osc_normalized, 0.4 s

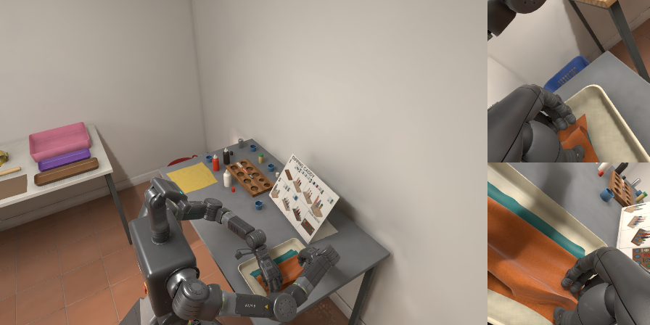R 587 -144 30, 0 1 -100, -1 100 1, 26, tips 15 26 124, 21 68 126, 4 67 125, -13 68 122, -28 70 109. L 383 -147 30, 0 -14 -99, -1 99 -14, 30, tips 15 -25 124, 21 -69 126, 4 -69 125, -13 -70 122, -28 -72 110. Base. Camera -76 -811 1281, 38 72 -58, 87 -49 -2

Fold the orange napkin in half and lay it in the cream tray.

[-0.003, -0.003, -0.017, 0.000, 0.000, 0.000, 0.45, 0.000, 0.000, 0.000, 0.000, 0.000, 0.000, 0.000, 0.000, 0.000, 0.000, 0.000, 0.000, 0.000, 0.000, 0.000, -0.003, -0.006, -0.014, -0.010, 0.002, 0.000, 0.38, 0.000, 0.000, 0.000, 0.000, 0.000, 0.000, 0.000, 0.000, 0.000, 0.000, 0.000, 0.000, 0.000, 0.000, 0.000, 0.000, 0.000, 0.000]
